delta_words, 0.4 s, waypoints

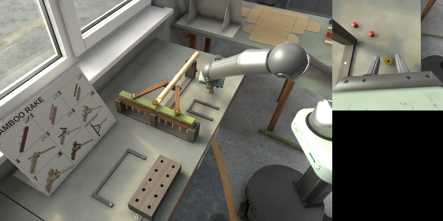R 225 824 972, 19 80 57, 95 0 -32, 40. Camera 878, 0 72 69, 100 0 0

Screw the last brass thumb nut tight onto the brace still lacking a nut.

R down 36 near 1 tipaway 0
